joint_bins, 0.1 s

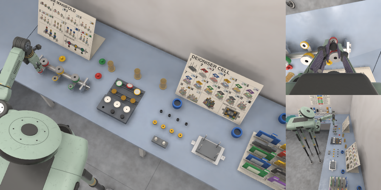R joints -84 100 81 86 80 99 19, 652 361 109, 0 0 -100, 39 92 0, 21. Torso joints 602. Base. Camera -63 -516 1771, 38 12 -92, 25 -97 -2

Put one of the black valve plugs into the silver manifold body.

128 127 129 129 129 127 128 27 128 128 128 128
